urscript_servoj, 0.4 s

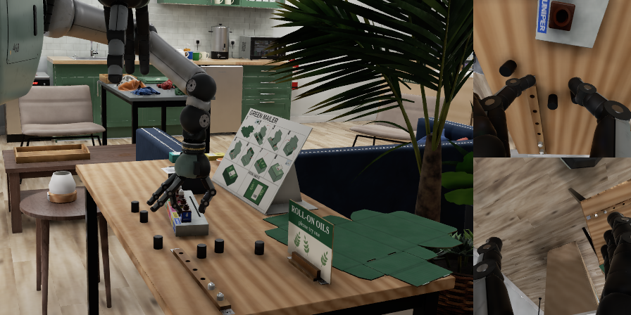R joints 165 55 -134 131 -84 42 63, 366 -303 498, 0 0 -100, 0 100 0, 126, tips 0 -75 145, 23 74 147, 0 74 147, -23 74 147. L joints 76 53 -104 102 -68 -12 -28, 454 290 96, -3 -1 -100, 97 24 -3, 41, tips 0 30 145, 23 -101 130, 0 -29 147, -23 -99 132. Torso joints 851. Base. Camera 486 -1164 566, 5 97 -22, 100 -5 3
servoj([2.8724, 0.9565, -2.3360, 2.2891, -1.4691, 0.7343, 1.0913]) # right
rq_move(0) # right
set_thumb([0.000, -0.075, 0.145]) # right
set_index([0.023, 0.074, 0.147]) # right
set_middle([0.000, 0.074, 0.147]) # right
set_ring([-0.023, 0.074, 0.147]) # right
servoj([1.3227, 0.9169, -1.8153, 1.7870, -1.1784, -0.2127, -0.4877]) # left
rq_move(172) # left
set_thumb([0.000, 0.030, 0.145]) # left
set_index([0.023, -0.101, 0.130]) # left
set_middle([0.000, -0.029, 0.147]) # left
set_ring([-0.023, -0.099, 0.132]) # left
set_torso([0.851])
set_base([0.000, 0.000, 0.0000])

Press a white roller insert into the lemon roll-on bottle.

servoj([2.8737, 0.9582, -2.3360, 2.2902, -1.4696, 0.7348, 1.0912]) # right
servoj([1.2697, 0.6095, -1.7650, 1.6602, -1.2268, -0.2419, -0.2527]) # left
rq_move(171) # left
set_thumb([0.000, 0.031, 0.145]) # left
set_index([0.023, -0.102, 0.130]) # left
set_ring([-0.023, -0.103, 0.129]) # left
set_base([0.000, 0.000, 0.0001])
